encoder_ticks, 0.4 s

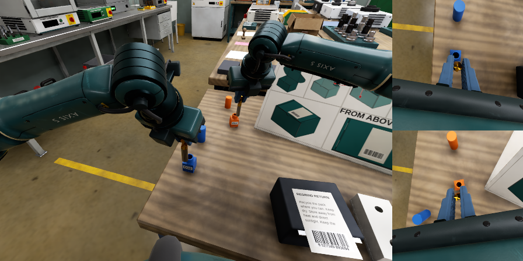R joints 97 45 -88 97 -107 81 56, 575 -217 125, 46 -3 -89, -5 -100 1, 11. L joints 84 19 -70 118 -113 96 61, 409 -27 132, 40 -25 -88, -54 -84 0, 15. Torso joints 269. Base. Camera 113 -12 406, 75 -11 -65, -14 -99 0
3151,2559,1051,3150,830,2974,2680,11,3003,2260,1250,3387,768,3136,2738,15,269,0,0,2048

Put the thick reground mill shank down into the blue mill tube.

3147,2547,1051,3124,827,2966,2667,0,3002,2252,1245,3366,761,3128,2727,0,270,0,0,2048
